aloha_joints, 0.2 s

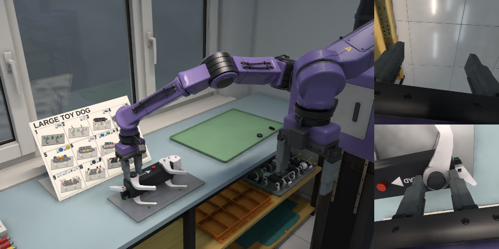R joints 105 -1 -42 65 69 -68 56, 578 -452 826, 0 0 -100, 99 13 0, 39. L joints 161 1 16 97 15 -77 40, 492 151 1087, 0 0 -100, 0 100 0, 94. Torso joints 726. Base. Camera 1026 476 1461, -54 -73 -41, -80 60 -1
[2.818, 0.019, 0.280, 1.694, 0.264, -1.350, 0.690, 1.00, 1.838, -0.023, -0.739, 1.139, 1.205, -1.183, 0.972, 0.42, 0.726, 0.000, 0.000, 0.000]

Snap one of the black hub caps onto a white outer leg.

[2.818, 0.019, 0.280, 1.694, 0.264, -1.350, 0.690, 1.00, 1.837, -0.021, -0.739, 1.136, 1.205, -1.184, 0.973, 0.00, 0.726, 0.000, 0.000, 0.000]
